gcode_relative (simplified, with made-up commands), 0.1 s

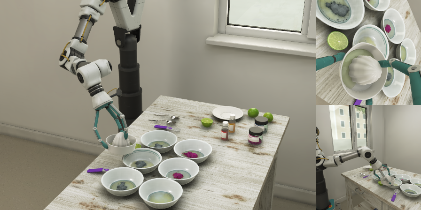R 606 -643 111, 61 0 -79, 50 -78 39, 90, tips 0 -62 199, 22 15 199, -56 34 199. Camera 1860 -1783 1064, -61 66 -43, 74 67 -1

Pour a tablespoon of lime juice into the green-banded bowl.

G91 G1 X11.0 Y-6.3 Z-1.4 A-0.6 B0.4 C-2.1 S75.3
